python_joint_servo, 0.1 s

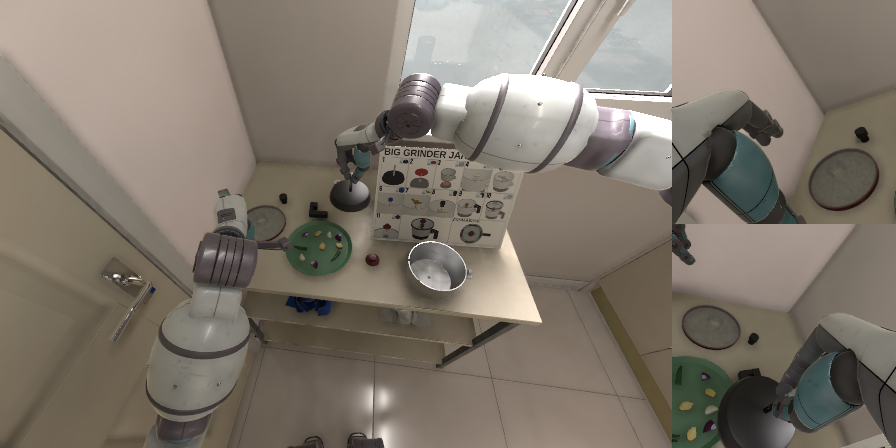R joints 93 51 -85 115 66 -55 28, 658 -87 1072, 2 0 -100, 75 66 2, 0, tips 21 49 153, 24 71 154, 8 56 79. L joints 12 13 -16 139 -24 -83 33, 557 201 1009, 40 14 -91, -85 -30 -42, 119, tips 21 14 152, 30 -130 154, 6 -130 154. Torso joints 540. Base. Camera 142 -6 1512, 63 -5 -78, -7 -100 0
right.servo_j([1.625, 0.889, -1.485, 2.006, 1.145, -0.967, 0.482])
right.gripper.move(0.000)
right.move_thumb(0.021, 0.049, 0.153)
right.move_index(0.024, 0.071, 0.154)
right.move_middle(0.008, 0.056, 0.079)
left.servo_j([0.212, 0.228, -0.279, 2.429, -0.424, -1.455, 0.577])
left.gripper.move(0.119)
left.move_thumb(0.021, 0.014, 0.152)
left.move_index(0.030, -0.130, 0.154)
left.move_middle(0.006, -0.130, 0.154)
torso.move(0.540)
base.move(0.000, 0.000, 0.000)

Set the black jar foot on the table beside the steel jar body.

right.servo_j([1.652, 1.023, -1.469, 2.104, 1.252, -0.966, 0.387])
right.move_thumb(0.024, 0.062, 0.148)
right.move_index(0.026, 0.059, 0.150)
left.servo_j([0.216, 0.227, -0.280, 2.431, -0.427, -1.459, 0.575])
left.move_thumb(0.021, 0.013, 0.152)
torso.move(0.539)
